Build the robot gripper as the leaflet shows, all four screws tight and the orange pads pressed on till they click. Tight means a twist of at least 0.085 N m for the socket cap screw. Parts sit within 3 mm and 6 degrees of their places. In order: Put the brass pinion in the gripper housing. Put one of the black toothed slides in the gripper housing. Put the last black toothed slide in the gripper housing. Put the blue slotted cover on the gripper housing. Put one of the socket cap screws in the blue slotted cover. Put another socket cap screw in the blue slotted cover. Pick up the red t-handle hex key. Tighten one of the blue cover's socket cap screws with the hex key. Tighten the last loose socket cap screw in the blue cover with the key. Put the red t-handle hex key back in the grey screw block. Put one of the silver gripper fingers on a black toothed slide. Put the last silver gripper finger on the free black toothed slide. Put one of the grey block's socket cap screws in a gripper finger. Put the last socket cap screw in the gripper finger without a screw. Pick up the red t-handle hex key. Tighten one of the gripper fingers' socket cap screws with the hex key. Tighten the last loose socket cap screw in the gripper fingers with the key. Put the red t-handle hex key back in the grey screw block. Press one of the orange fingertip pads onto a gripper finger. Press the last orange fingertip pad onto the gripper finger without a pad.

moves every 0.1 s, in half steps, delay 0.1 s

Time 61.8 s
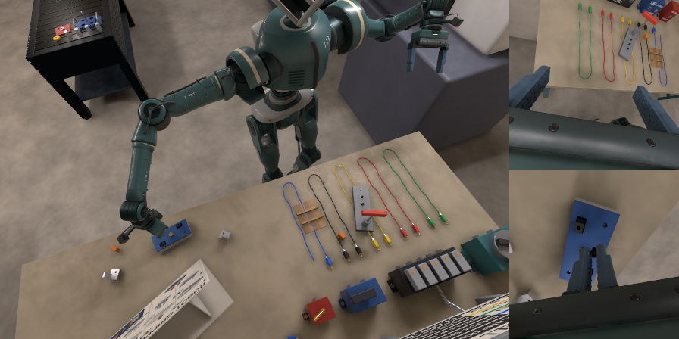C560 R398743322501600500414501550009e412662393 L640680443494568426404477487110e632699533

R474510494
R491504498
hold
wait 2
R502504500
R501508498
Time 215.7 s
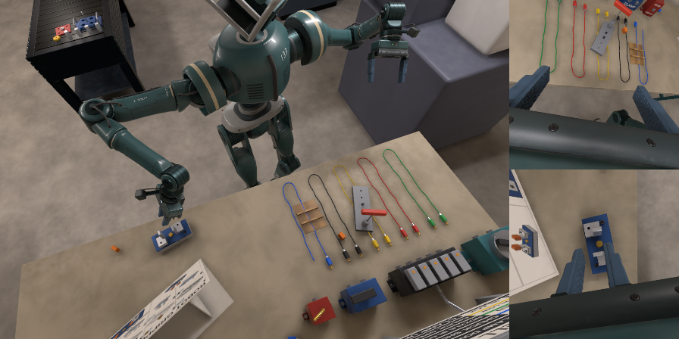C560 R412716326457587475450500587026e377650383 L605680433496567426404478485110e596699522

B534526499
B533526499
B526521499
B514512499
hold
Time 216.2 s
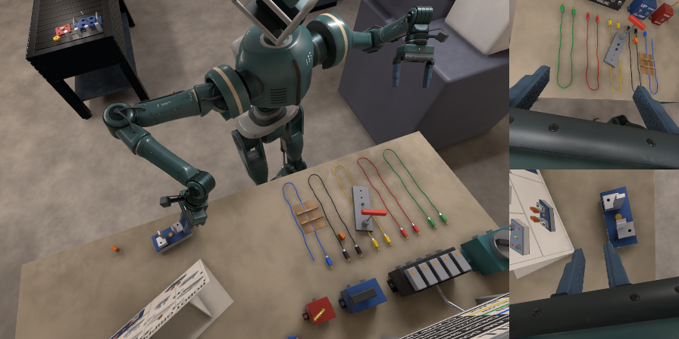C560 R431716320456587476451499587026e395650377 L625681426495568426404477485110e614699516

hold
hold
hold
hold
hold
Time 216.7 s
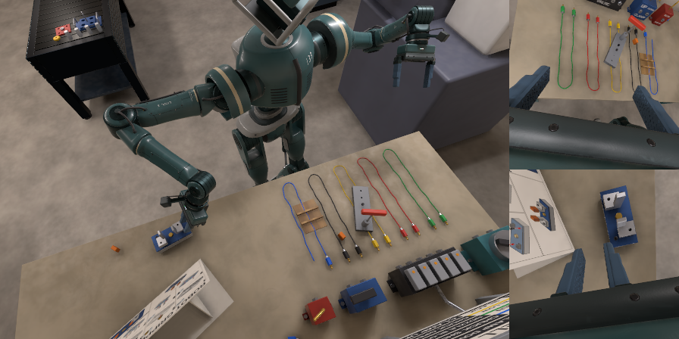C560 R430716320456587476451499587026e396650377 L624680426495568426404477485110e615699515

hold
R525496502502482500500
R555492505503462497500
R587486510507440496500
R606484513509424496500
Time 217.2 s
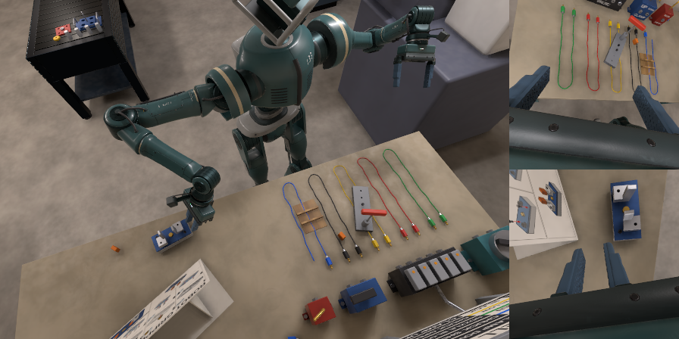C560 R438715321462588470436499577026e396651377 L624680426495568426404477485110e615699515

R619484516509416496500
R624484517509414496500
R626486518512412497500
R625488521512412499500
R623492521511412501500
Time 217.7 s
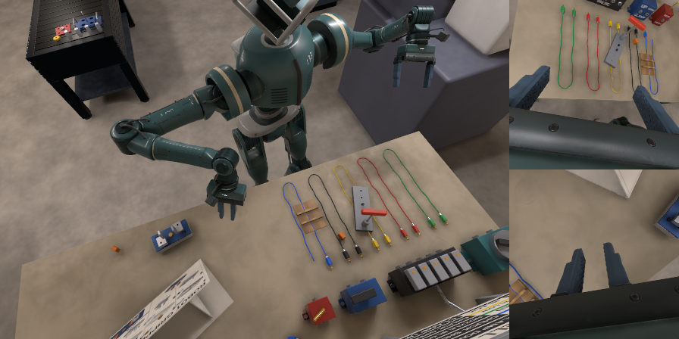C560 R469711325493592461401497511026e399658369 L624680426495568426404477485110e615699515

R623494523509412504500
R621496524510412506500e576570426
R622498526508412508500e589560425
R622500526507412511500e604554427
R620500526507412511503
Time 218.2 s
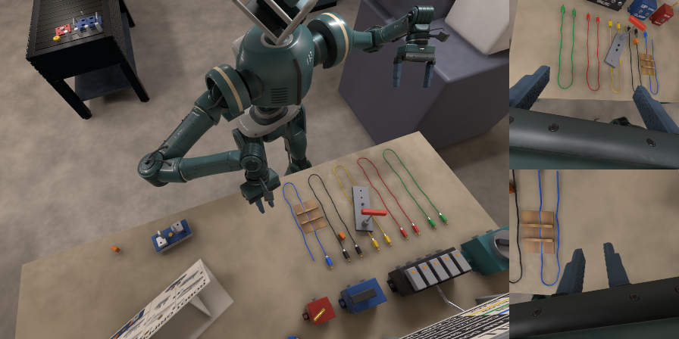C560 R500709332515595473423494436026e416675350 L624680426495568426404477485110e615699515

R618502527509412510500
R616504527507412511500
R616506527505412511500
R613512526505412511503
R611524526503414512496
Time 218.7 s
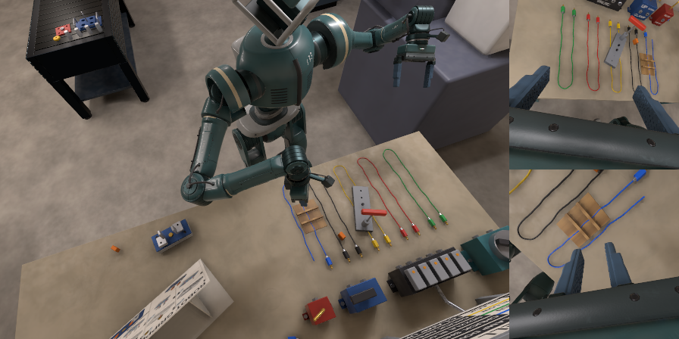C560 R531710339519598493493495400029e448684337 L624680426495568426404477485110e616699515

R607536525500416510495
R602546522498418509500
R599554519498422509500
R595564518496426507500
R590568515493428506500
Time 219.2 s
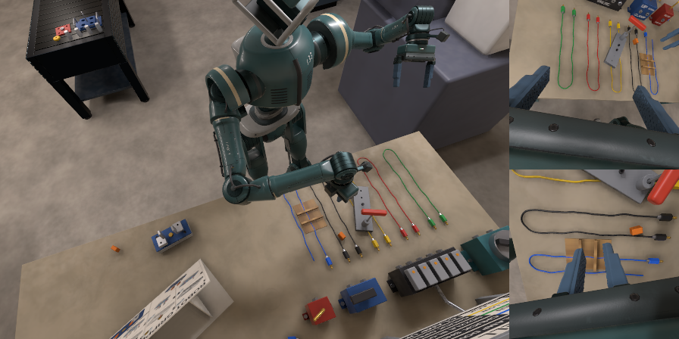C560 R558721346509599505562498422024e478685336 L624680426495568426404477485110e616699515

R586574514493430504500
R583576512493434504500
R581578511493438504500
R575572510493442504500
R557556506493454504500
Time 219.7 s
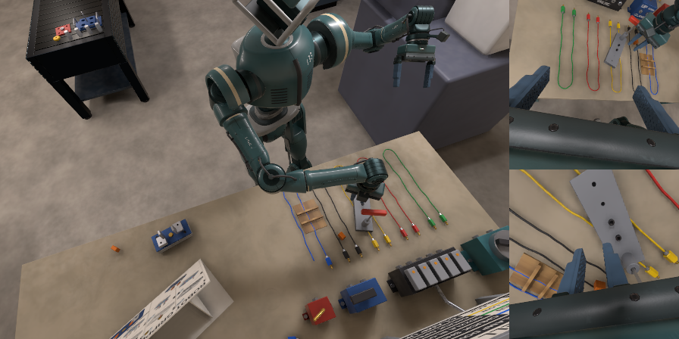C560 R580740350502600503596499471024e502687345 L624680426495568426404477485110e616699515

R540538504494468501500
R521520501498484499500
R506508499500494498500
R500502498
hold
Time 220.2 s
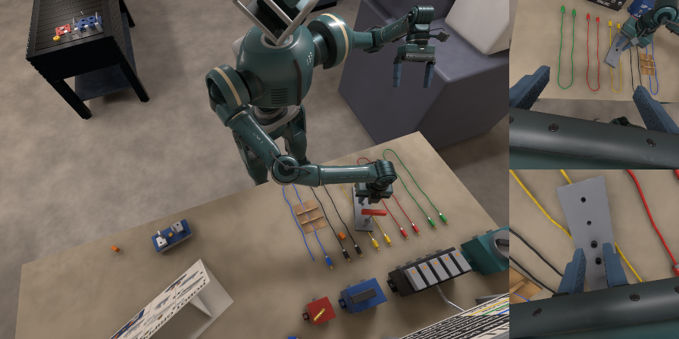C560 R588747351501600500600499491024e512687353 L624680426495568426404477485110e616699515

R500504500
R500516500
R498528500
R500532502
R500526500
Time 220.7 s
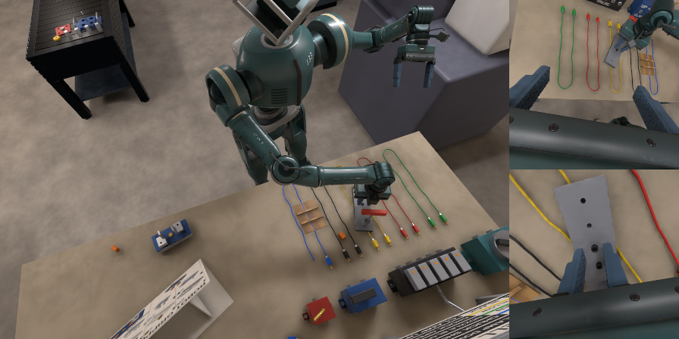C560 R588751351501600500600499491024e512689353 L624680426495568426404477485110e616699515

R500514500
hold
R500500500
R500500500500500500476
hold
